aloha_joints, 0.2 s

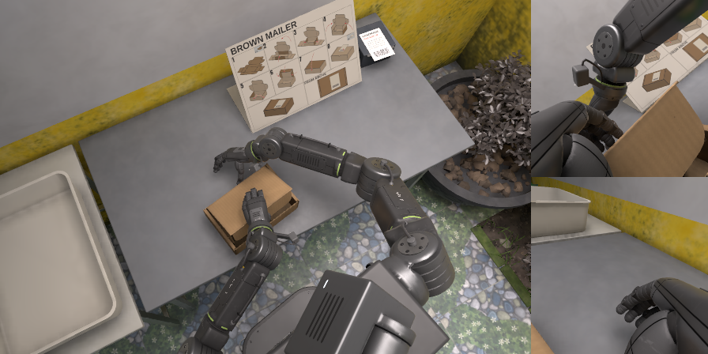R joints 41 31 -53 71 80 -42 4, 582 -99 842, -18 50 -85, 94 35 0, 67, tips 14 -1 105, 18 79 105, 4 79 106, -11 79 102, -23 78 90. L joints 24 13 -66 111 -11 -64 57, 428 -111 898, 24 -28 -93, -88 34 -33, 61, tips 12 -4 104, 17 -77 106, 3 -77 105, -10 -77 102, -23 -77 91. Torso joints 780. Base. Camera 145 100 2050, 28 -22 -93, -62 -78 0
[0.423, 0.225, -1.159, 1.934, -0.185, -1.123, 0.999, 0.75, 0.012, -0.004, 0.104, 0.017, -0.077, 0.106, 0.003, -0.077, 0.105, -0.010, -0.077, 0.102, -0.023, -0.077, 0.091, 0.719, 0.542, -0.932, 1.234, 1.390, -0.728, 0.074, 0.83, 0.014, -0.001, 0.105, 0.018, 0.079, 0.105, 0.004, 0.079, 0.106, -0.011, 0.079, 0.102, -0.023, 0.078, 0.090, 0.780, 0.000, 0.000, 0.000]

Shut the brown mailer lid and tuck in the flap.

[0.387, 0.228, -1.173, 1.920, -0.260, -1.085, 1.030, 0.59, 0.011, -0.008, 0.105, 0.017, -0.077, 0.106, 0.003, -0.077, 0.105, -0.010, -0.076, 0.102, -0.023, -0.078, 0.090, 0.720, 0.542, -0.932, 1.234, 1.390, -0.729, 0.077, 0.90, 0.017, -0.007, 0.104, 0.018, 0.079, 0.105, 0.004, 0.078, 0.106, -0.011, 0.080, 0.102, -0.023, 0.078, 0.090, 0.780, 0.000, 0.000, 0.000]
